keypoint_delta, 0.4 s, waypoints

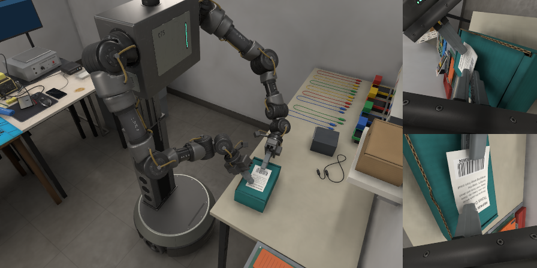R 188 910 693, 57 76 -32, 66 -65 -38, 0. L 253 900 758, -44 42 -79, 21 91 36, 5. Base. Camera 997, -2 68 74, 100 2 0

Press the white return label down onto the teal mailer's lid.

R501506500497501501497502501 L511494517501507503498493497 B500500500
